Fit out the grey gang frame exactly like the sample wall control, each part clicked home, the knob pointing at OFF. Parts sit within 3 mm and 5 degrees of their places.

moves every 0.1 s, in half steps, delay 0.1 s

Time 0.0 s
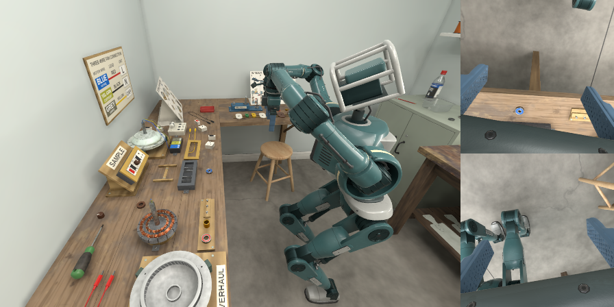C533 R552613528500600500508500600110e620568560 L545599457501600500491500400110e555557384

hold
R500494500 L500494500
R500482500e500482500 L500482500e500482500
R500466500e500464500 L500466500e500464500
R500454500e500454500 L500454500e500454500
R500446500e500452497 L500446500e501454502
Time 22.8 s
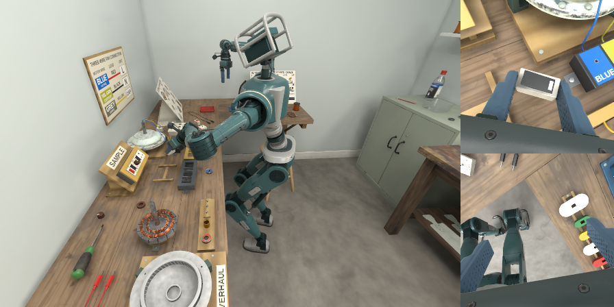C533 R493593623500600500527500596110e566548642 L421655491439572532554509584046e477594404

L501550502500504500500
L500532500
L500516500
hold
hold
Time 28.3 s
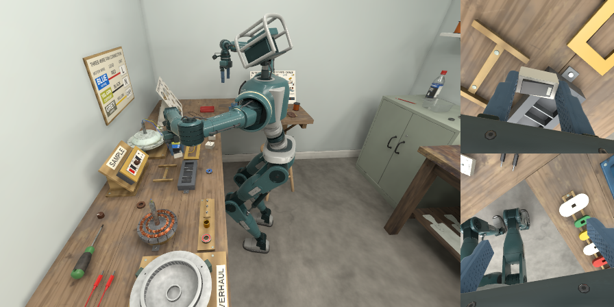C533 R493593623500600499527500596110e566548642 L434650478500600500590500544044e468585412

L542502451499538498500
L544504452499538498500
L541506455499534498500
L531510462500522500500
L523516474
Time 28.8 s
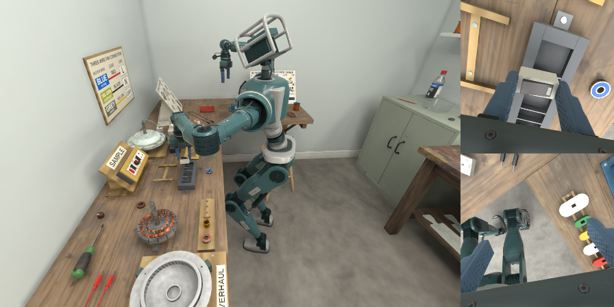C533 R493593623500600499527500596110e566548642 L445651465500600500599500510044e483587400

L513512487
L503504495
hold
L500500500
hold
hold
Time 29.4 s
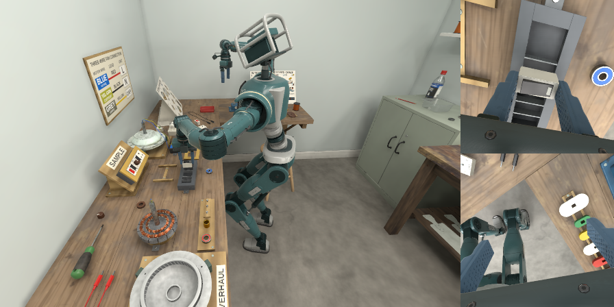C533 R493593623500600500527500596110e566548642 L448653461500600500600500507044e487588398

L503510503506500495500
L502520506514502492500
L503522503514500492500
L501518502509500495500
L500512500
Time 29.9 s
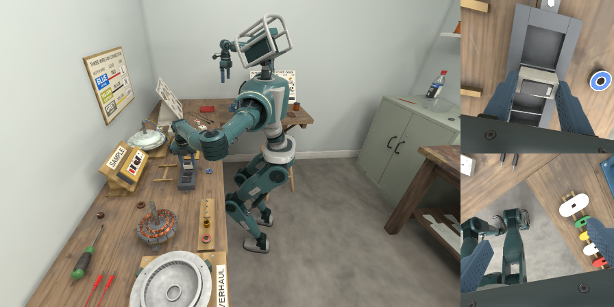C533 R493593623500600500527500596110e566548642 L449656462505600508600495506044e488589397

L499506498
L497502497
L497502497497500503500
L499504498493500503500
L500504500489500506500
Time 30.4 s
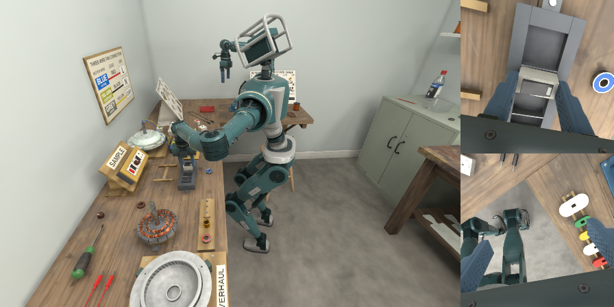C533 R493593623500600500527500596110e566548642 L449658462504600507600496506044e489589397

L500506500488500507500
L501508502489500506500
L500514500
L500520500
L500526500e493498503
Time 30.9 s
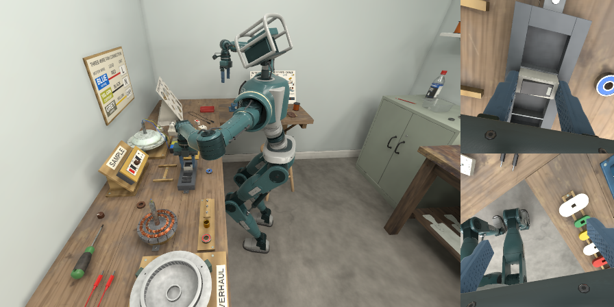C533 R493593623500600500527500596110e566548642 L449660462500600500600500506044e486589398

L502530499
L502528499500500500500
hold
hold
L502510499
L502498499
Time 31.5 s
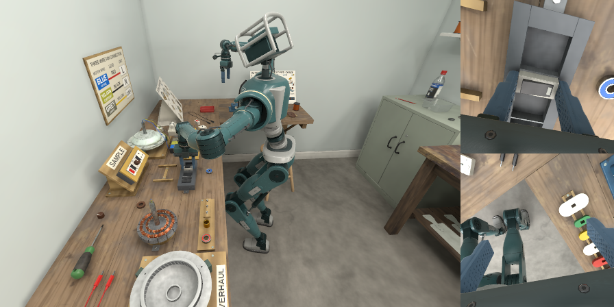C533 R493593623500600499527501596110e566548642 L449661462499600499600501506044e485589399

L500496500
hold
L500496500
hold
L500496500500500500515
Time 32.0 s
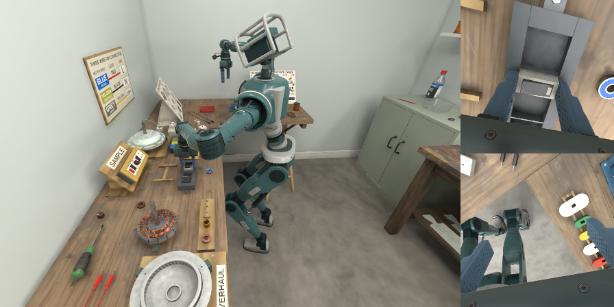C533 R493593623500600500527500596110e566548642 L449661462500600500600500506044e485589399

hold
hold
hold
L501496502
L501480504
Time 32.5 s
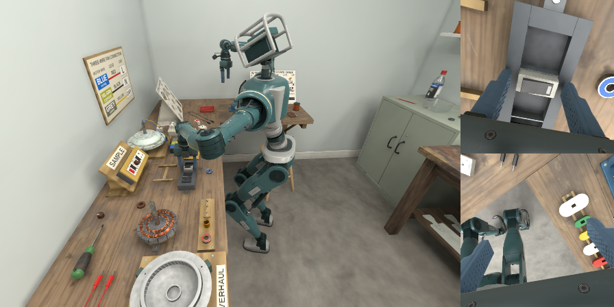C533 R493593623500600500527500596110e566548642 L449660462500600500600500506059e485589399

L501462514
L501458543
L502466576
L504482597e416482565
L504494604
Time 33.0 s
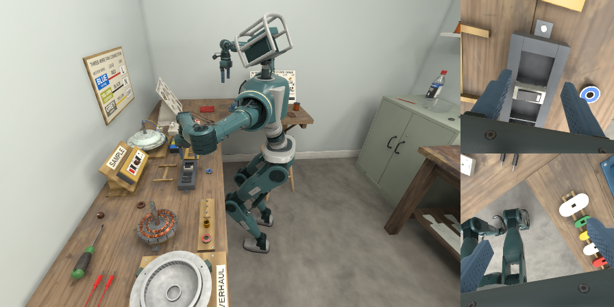C533 R493593623500600500527500596110e566548642 L449652471499600500600501506059e479587403

L504500607500496500500
L504502607500490500500
L504500607502486499500e432494598
L504500607503482500500e442494603
L503500606501480502500e451496601
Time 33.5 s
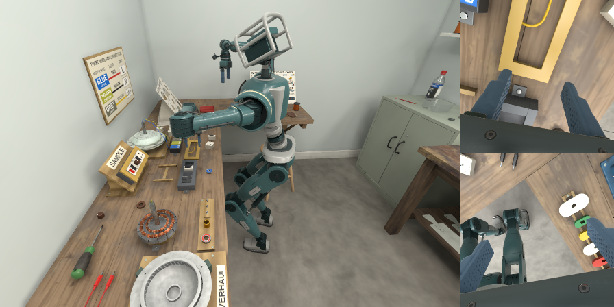C533 R493593623500600500527500596110e566548642 L450652502500600499599500514059e457584426

L504502607500480500500e458502608
L504502607502482499500e468502608
L504500607503482500500
L503498606501480502500
L504502607501480502500
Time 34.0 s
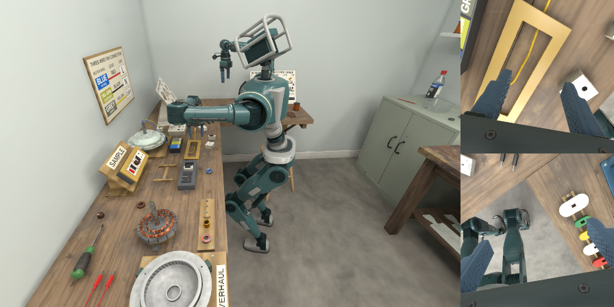C533 R493593623500600500527500596110e566548641 L451652531500600499595500532059e447584454

L503502606501482502500
L503502606503482500500
L503502606502482499500
L504502607500480500500
L504500607501480502500
